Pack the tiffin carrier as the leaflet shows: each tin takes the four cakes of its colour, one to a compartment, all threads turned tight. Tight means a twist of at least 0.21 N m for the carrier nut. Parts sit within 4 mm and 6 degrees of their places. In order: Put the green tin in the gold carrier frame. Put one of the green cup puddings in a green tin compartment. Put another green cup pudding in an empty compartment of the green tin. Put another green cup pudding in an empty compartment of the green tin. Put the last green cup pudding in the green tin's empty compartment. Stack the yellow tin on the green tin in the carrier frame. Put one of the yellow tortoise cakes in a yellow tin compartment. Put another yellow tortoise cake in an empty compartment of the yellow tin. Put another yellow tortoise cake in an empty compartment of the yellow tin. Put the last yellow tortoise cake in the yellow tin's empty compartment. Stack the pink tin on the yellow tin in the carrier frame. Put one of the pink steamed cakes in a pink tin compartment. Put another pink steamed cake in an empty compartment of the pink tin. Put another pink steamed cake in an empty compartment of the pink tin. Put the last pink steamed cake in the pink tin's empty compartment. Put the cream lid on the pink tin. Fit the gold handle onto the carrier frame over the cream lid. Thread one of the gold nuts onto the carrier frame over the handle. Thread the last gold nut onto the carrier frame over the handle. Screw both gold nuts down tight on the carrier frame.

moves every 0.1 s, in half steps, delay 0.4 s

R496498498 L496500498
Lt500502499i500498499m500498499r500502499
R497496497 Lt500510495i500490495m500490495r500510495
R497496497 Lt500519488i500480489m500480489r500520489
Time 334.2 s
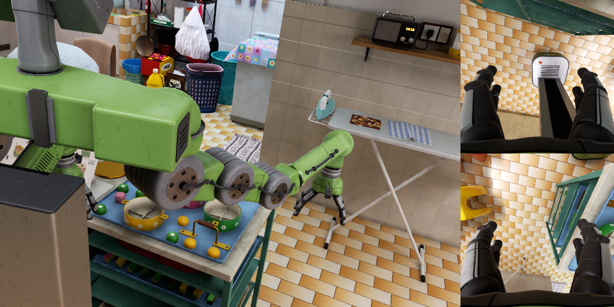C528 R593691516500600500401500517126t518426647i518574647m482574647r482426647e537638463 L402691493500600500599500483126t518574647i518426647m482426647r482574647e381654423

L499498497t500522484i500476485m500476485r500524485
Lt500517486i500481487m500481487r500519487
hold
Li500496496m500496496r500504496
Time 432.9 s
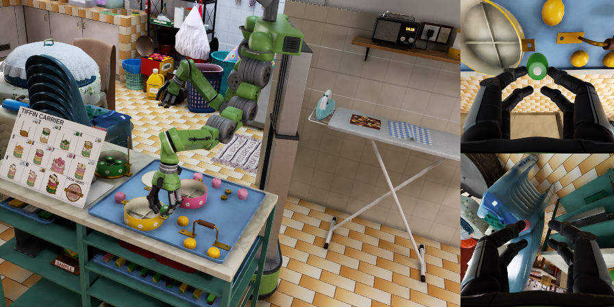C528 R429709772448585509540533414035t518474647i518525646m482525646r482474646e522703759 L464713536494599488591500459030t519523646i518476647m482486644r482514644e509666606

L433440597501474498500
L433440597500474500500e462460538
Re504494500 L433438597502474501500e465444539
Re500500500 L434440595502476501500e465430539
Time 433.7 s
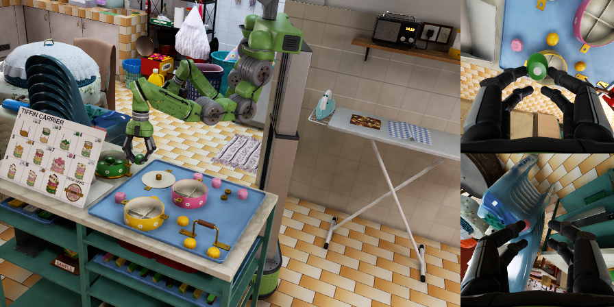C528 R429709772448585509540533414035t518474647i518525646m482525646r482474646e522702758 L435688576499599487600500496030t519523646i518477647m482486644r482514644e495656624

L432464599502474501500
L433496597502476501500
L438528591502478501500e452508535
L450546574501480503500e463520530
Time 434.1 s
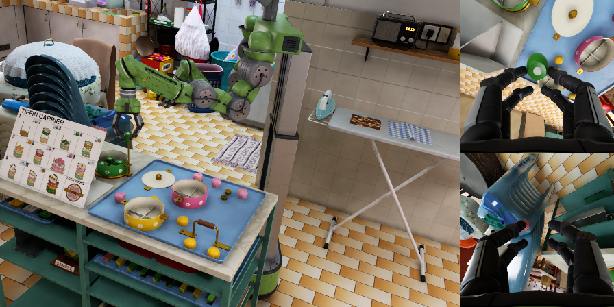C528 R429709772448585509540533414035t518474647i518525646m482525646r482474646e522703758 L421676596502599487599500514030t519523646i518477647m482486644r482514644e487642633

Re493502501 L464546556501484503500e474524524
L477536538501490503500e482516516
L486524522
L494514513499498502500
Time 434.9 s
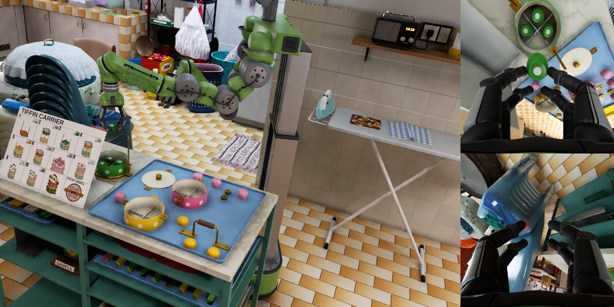C528 R429709772448585508540533414035t518474647i518525646m482525646r482474646e522703759 L401684623505599489592499538030t519523646i518477647m482486644r482514644e472641644

hold
hold
hold
hold
L503498499
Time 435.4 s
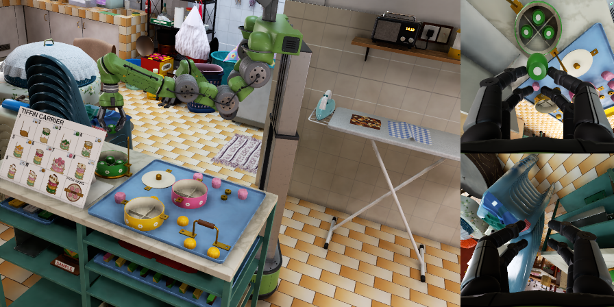C528 R429709772448585508540533414035t518474647i518525646m482525646r482474646e522703759 L401685624505599488592500538030t519523646i518477647m482486644r482514644e472642645

hold
L504498500
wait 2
L503512499
L503530497
L506556496502498501500
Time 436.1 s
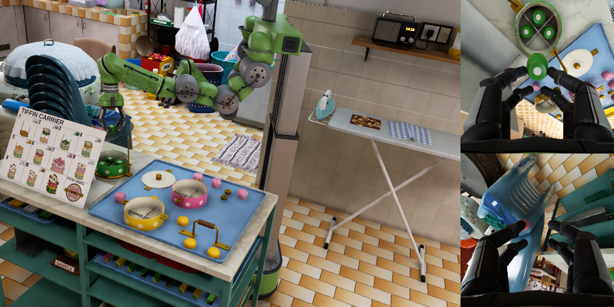C528 R429709772448585508540533414035t518474647i518525646m482525646r482474646e522703759 L401685624505599488592500538030t519523646i518477647m482486644r482514644e472642645

L506582496
L506604496
L503616497
L503612499e510552502
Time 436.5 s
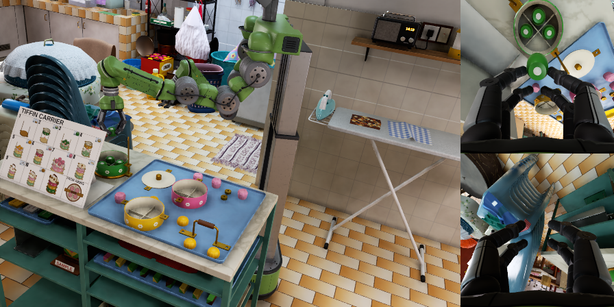C528 R429709772448585508540533414035t518474647i518525646m482525646r482474646e522703759 L401689623505599488592500539030t519523646i518477647m482486644r482514644e472644645

Re498496499 L504600502e505540502
L503582503
L500564504
L500546504
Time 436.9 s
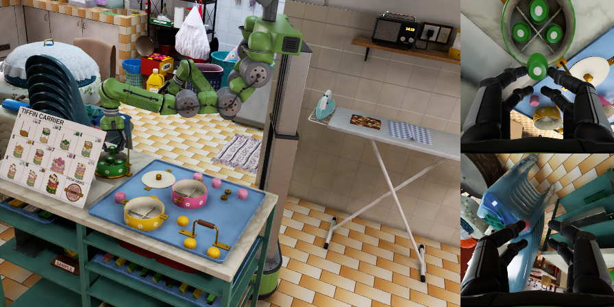C528 R429709772448585508540533414035t518474647i518525646m482525646r482474646e522703758 L401712622505599489592499539030t519523646i518477647m482486644r482514644e473658644

L502532505t500496499i500507499
L501516503t500499500i500502500
Lt500501500i500499500m500499500r500501500
Lt500501500m500498500r500502500
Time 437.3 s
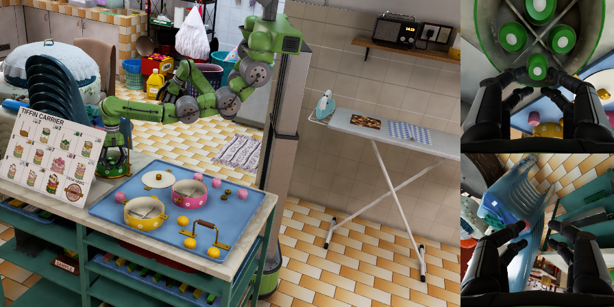C528 R429709772448585508540533414035t518474647i518525646m482525646r482474646e522703758 L401729623505599489592499539030t519523646i518477647m482486644r482514644e474665644

Lt500502499i500498499m500497500r500503500
Li500498499m500497500r500503500
Lt500504500i500496500m500493501r500507501
Li500496500m500491501r500509501
Li500495500m500491501r500509501
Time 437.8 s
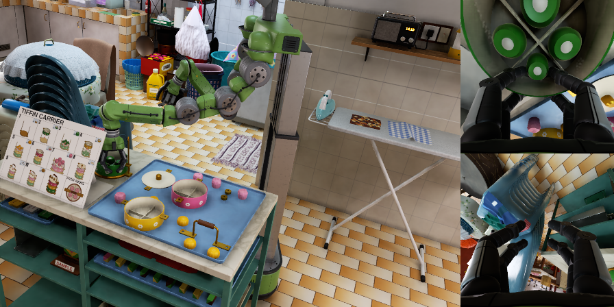C528 R429709772448585508540533414035t518474647i518525646m482525646r482474646e522703758 L401732623505599489592500539034t519525647i518475647m482485644r482515644e474666645

Lt500500501m500494501r500506501
Lt500499500i500495500m500496501
Li500495501r500502501
hold
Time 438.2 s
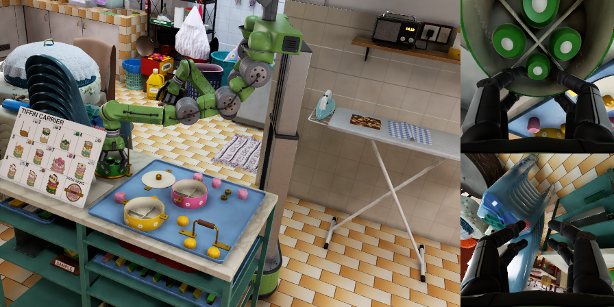C528 R429709772448585508540533414035t518474647i518525646m482525646r482474646e522703758 L401732623505599489592500539040t519528646i518473646m482477645r482523645e474666645

hold
L501490498t500502500i500494500m500498500r500502500
L501480498i500494500
L501458498i500494500
L503436499
L504430500i500498500
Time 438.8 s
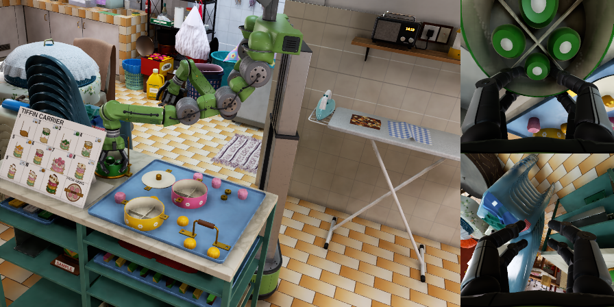C528 R429709772448585508540533414035t518474647i518525646m482525646r482474646e522703758 L401732624505599489592500539041t519528647i518471647m482472646r482528647e475667645

L504438502i500504500
L502458501i500505500
L502478501
L502490501
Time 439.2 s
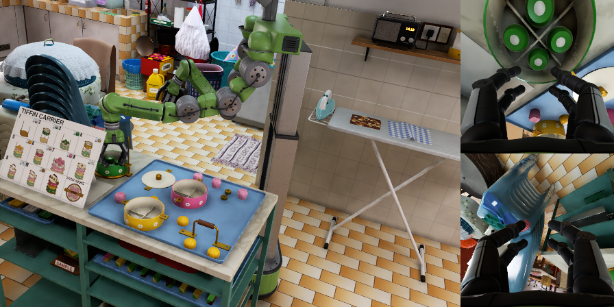C528 R429709772448585508540533414035t518474647i518525646m482525646r482474646e522703758 L401723623504599489592501539048t519529647i518465647m482471646r482530647e475665645

hold
Li500501500
L504498500
hold
